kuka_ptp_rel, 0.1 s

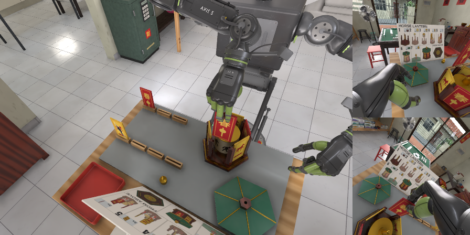R joints 123 7 -104 91 82 -75 86, 508 60 292, 5 0 -100, 100 0 5, 0, tips 15 37 124, 23 52 126, 6 52 125, -10 42 56, -22 41 51. L joints 26 76 -26 111 94 -46 35, 469 276 163, 0 -65 -76, -100 0 1, 34, tips 15 -13 124, 15 -80 125, 6 -44 74, -10 -40 66, -21 -39 60. Torso joints 408. Base. Camera 876 152 732, -53 -37 -76, -50 86 -8

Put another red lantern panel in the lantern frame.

R: PTP_REL {A1 -0.33, A2 0.22, A3 -0.22, A4 0.76, A5 -0.97, A6 0.50, A7 1.40}
L: GRIP(33.7)
